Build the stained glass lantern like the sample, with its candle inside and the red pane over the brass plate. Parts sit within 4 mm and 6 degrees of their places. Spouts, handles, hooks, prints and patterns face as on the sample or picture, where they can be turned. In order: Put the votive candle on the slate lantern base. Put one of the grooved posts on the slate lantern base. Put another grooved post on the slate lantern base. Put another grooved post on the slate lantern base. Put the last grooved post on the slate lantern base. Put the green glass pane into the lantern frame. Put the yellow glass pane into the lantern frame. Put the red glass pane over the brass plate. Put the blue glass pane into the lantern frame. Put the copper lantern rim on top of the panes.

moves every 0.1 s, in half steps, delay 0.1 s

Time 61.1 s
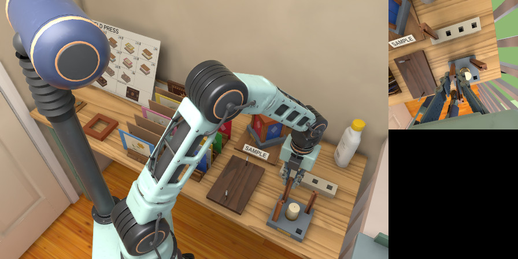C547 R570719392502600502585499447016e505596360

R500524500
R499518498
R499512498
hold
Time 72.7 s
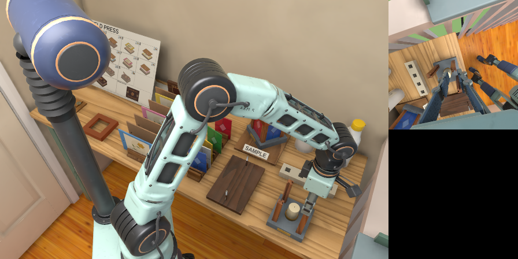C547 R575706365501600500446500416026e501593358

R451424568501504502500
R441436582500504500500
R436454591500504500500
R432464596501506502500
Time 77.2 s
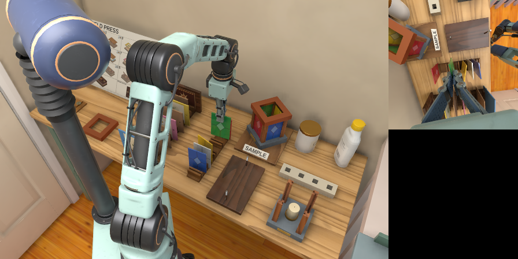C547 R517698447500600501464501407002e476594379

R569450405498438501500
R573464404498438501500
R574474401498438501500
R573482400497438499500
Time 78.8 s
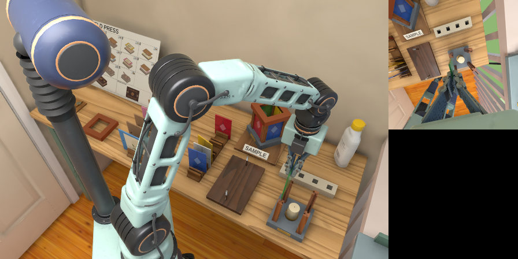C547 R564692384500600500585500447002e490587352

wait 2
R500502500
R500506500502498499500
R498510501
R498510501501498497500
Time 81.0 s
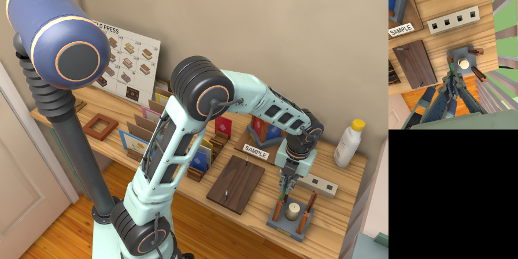C547 R564717384501600500586500448002e499592358

R500526500
R500518500
hold
hold
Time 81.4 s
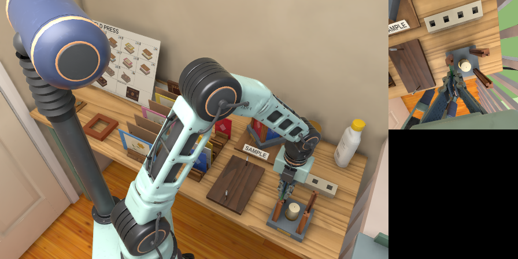C547 R564723384501600501586499448002e502594359

R498502501
R498500501500500500514
hold
R500498500
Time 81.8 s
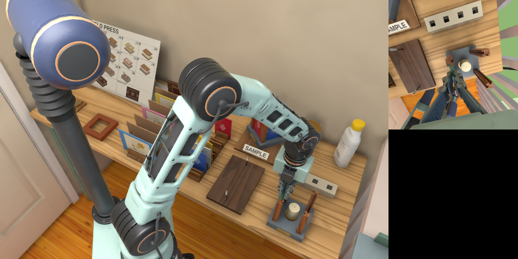C547 R564723384501600500586499448004e502594359

hold
hold
R500500500
hold
hold
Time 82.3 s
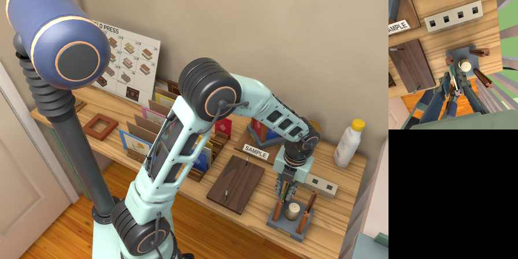C547 R564723384501600501586499448020e502594359

hold
R500480500
R500456500500502500496
R495426504500516500500
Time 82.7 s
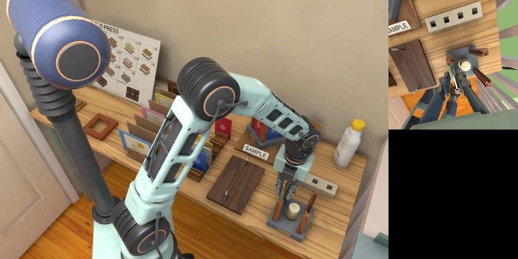C547 R564720384501600501585499448020e501593359

R489408511500532500500
R474400527500542500500
R454408543501550502500
R437420560499554503500
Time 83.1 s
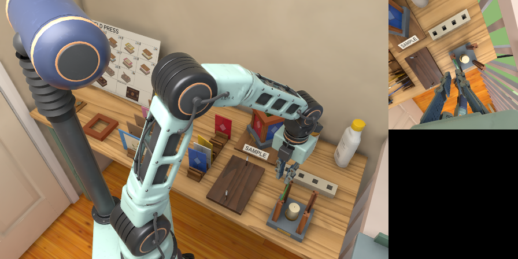C547 R559700388502600501570500429016e491588355

R427436573499556503500
R419454580500556500500
R415470581500556500500
R410482585501556502500
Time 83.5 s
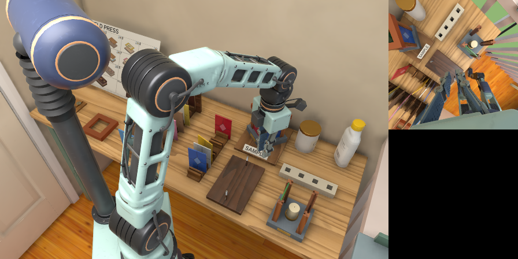C547 R543687403501600500535500406016e480584352

R410496590501556502500
R411510587501556502500
R410522585503558501500
R415534581502556499500
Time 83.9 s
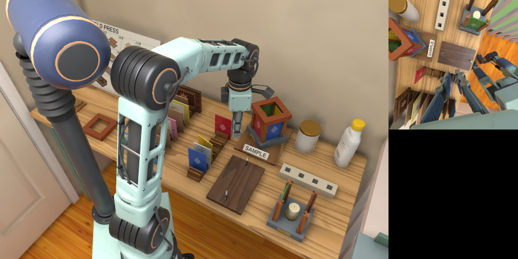C547 R524687422501600499494500400016e475584356

R417548581503556501500
R427566573503556501500
R438582562503556501500
R456588542500552500500
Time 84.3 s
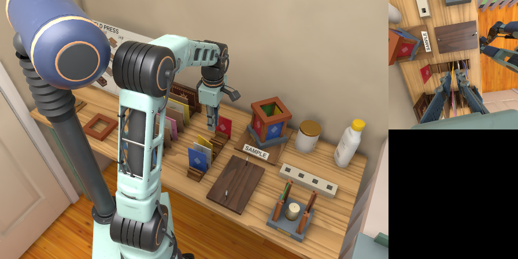C547 R508697437501600500459500409016e473588367

R471588526500546500500
R487570511503530501500
R497546503503516501500
R502522499
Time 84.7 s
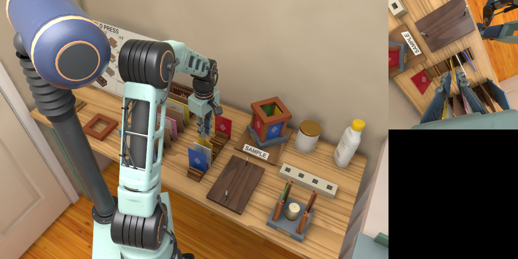C547 R501716444500600499431500428016e472594379

R502506499502502499500
hold
hold
R500500500
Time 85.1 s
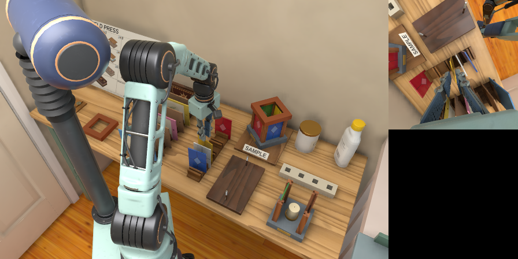C547 R501718444500600500429500429016e472594380

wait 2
R500516500
R500534500
R500544500
R500540500500500500484
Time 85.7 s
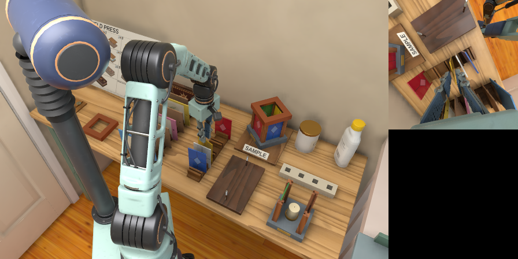C547 R501721444500600500429500429016e473596382

R500528500
R500514500
hold
hold
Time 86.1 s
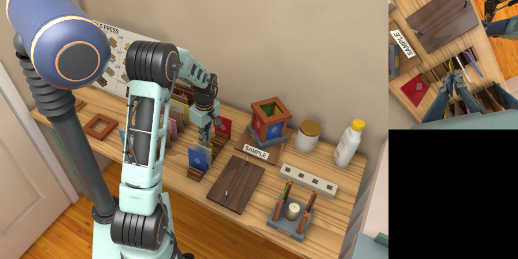C547 R501727444500600500429500429003e474598385

R500484500
R500464500
R500444500
R504430499
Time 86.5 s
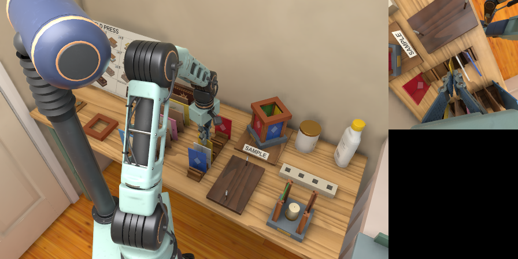C547 R501725444500600500429500429002e473596383

R514418491498496501500
R527408481498494501500
R549412464501494502500
R567422451500494500500
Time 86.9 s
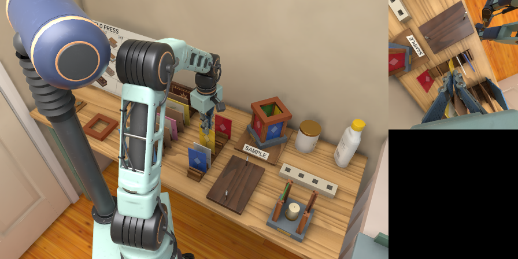C547 R504706442500600500431500427002e472591374

R581436442500494500500
R585448438498492501500
R592460433498492501500
R595470430499492498500
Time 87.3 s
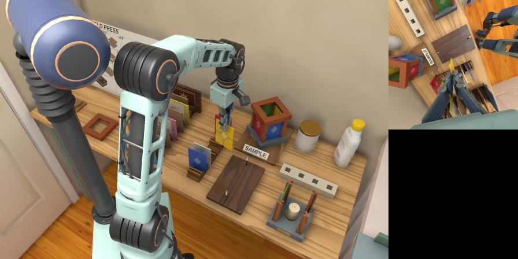C547 R521692430500600500435500424002e475586363

R595476430499494498500
R595482430500494500500
R597490429498492501500
R597494429497492499500
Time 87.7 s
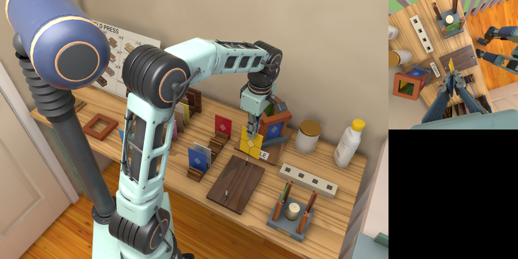C547 R541686414500600501439500421002e480586359

R599496428499494498500
R597500429499494498500
R593506430499492498500
R587510435500492500500
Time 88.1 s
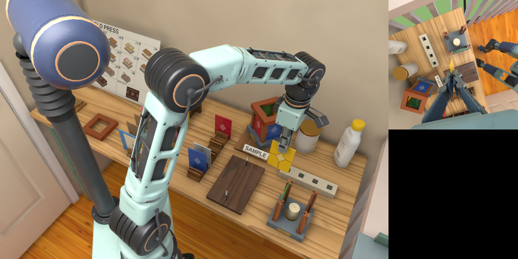C547 R563685399500600500444500417002e489588359

R566514449
R547516465499498498500
R521518483
R506520498
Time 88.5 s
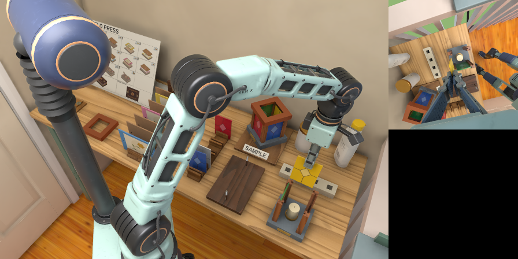C547 R578688387499600500447500415002e499592360

R498514501
hold
hold
hold
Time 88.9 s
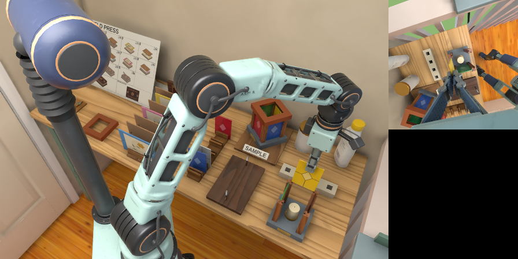C547 R578691387500600500447500415002e500593360

hold
R501502502500498500500
R501506504
R501510504
R501510502499500498500
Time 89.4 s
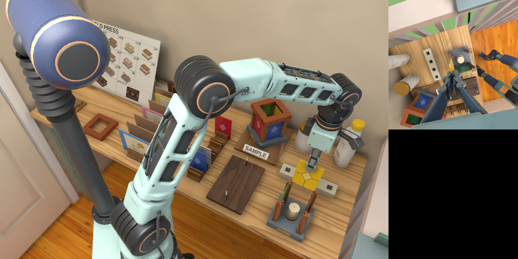C547 R579692387500600500448500415002e500593360

R500510500
R499510498
R500510500
R500506500
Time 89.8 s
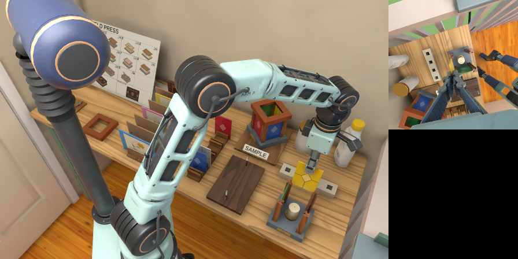C547 R579694387501600499448500415002e500593361

R500502500
hold
hold
R500516500
R500532500
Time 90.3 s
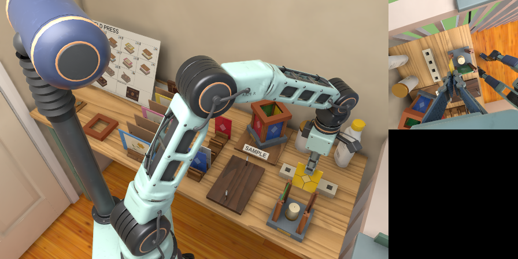C547 R579695387501600499448500415002e500594361

R500546500
R500552500
R500554500
R499554498
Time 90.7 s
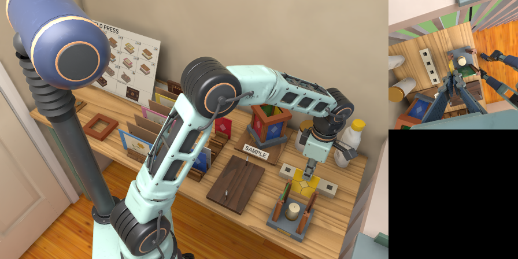C547 R579704387501600499448500415002e503596363

R499554498
R500554500
R498548501
R498538501
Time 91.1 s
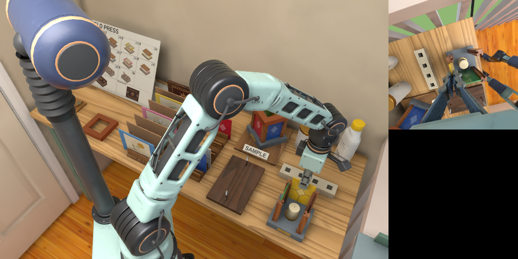C547 R579716387501600500448500415002e507599365

R500526500
R500516500
R500508500
hold
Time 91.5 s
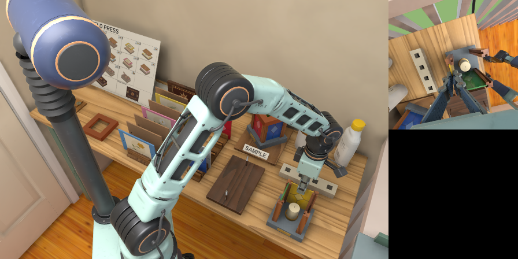C547 R579722387501600500448500415002e510602367

hold
R500502500
R500500500500500500514
hold
hold
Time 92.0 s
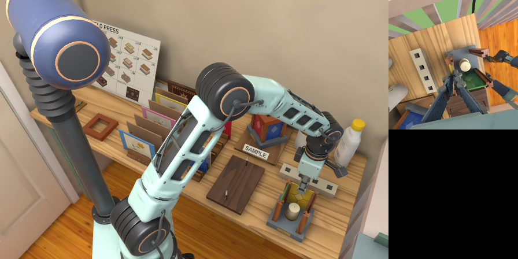C547 R579722387501600500448500415008e510602367

hold
hold
hold
hold
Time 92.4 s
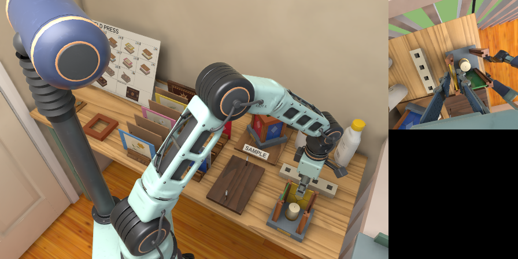C547 R579722387501600500448500415020e510602367

R500478500
R498454501500500500506
R496428506
R490410514
